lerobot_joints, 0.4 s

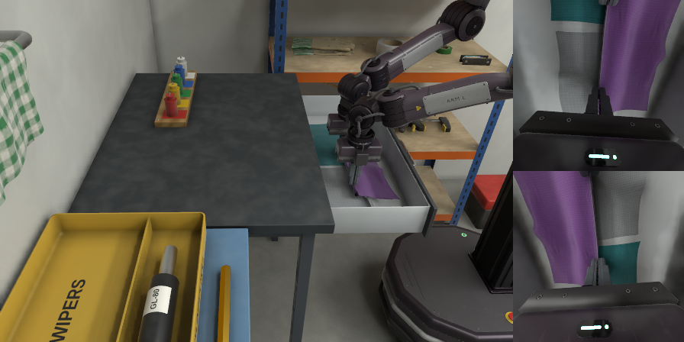R joints 14 -3 -20 55 -6 -68 -65, 470 -91 710, 0 0 -100, 100 0 0, 2. L joints 17 -5 -25 50 -7 -67 -58, 469 47 710, 0 0 -100, -100 0 0, 2. Torso joints 856. Base. Camera 775 992 1422, -3 -81 -58, -100 3 1
{"right_j1.pos": 13.6, "right_j2.pos": -2.6, "right_j3.pos": -19.8, "right_j4.pos": 55.0, "right_j5.pos": -5.9, "right_j6.pos": -68.2, "right_j7.pos": -64.9, "right_grip.pos": 2, "left_j1.pos": 17.2, "left_j2.pos": -5.2, "left_j3.pos": -25.2, "left_j4.pos": 49.5, "left_j5.pos": -7.2, "left_j6.pos": -67.1, "left_j7.pos": -57.7, "left_grip.pos": 2, "t1.pos": 856.3, "forward.pos": 0.0, "left.pos": 0.0, "turn_left.pos": 0.0}

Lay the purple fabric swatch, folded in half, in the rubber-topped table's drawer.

{"right_j1.pos": 17.3, "right_j2.pos": -3.5, "right_j3.pos": -19.1, "right_j4.pos": 50.0, "right_j5.pos": -6.2, "right_j6.pos": -67.2, "right_j7.pos": -65.2, "right_grip.pos": 33, "left_j1.pos": 20.3, "left_j2.pos": -6.2, "left_j3.pos": -24.2, "left_j4.pos": 45.3, "left_j5.pos": -7.6, "left_j6.pos": -65.8, "left_j7.pos": -58.1, "left_grip.pos": 33, "t1.pos": 856.3, "forward.pos": 0.0, "left.pos": 0.1, "turn_left.pos": 0.0}
